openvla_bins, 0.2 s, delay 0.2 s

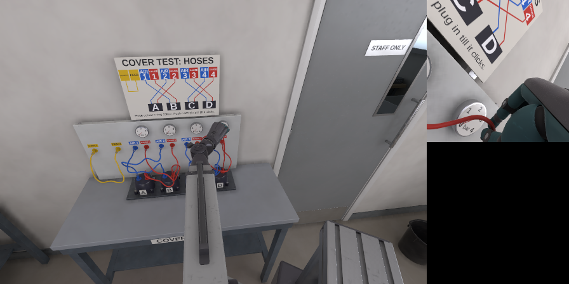R 42 -54 956, 42 2 91, 26 -96 -9, 0, tips 22 37 123, 21 52 120, 7 36 87, -9 31 78, -19 32 70. Base. Head -64 35. Camera 1696, 0 -82 -58

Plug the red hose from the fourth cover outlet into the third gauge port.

134 118 118 126 135 136 0 128 128 128 128 128 128 128 128 128 128 128 128 128 128 128 128 128 128 128 128
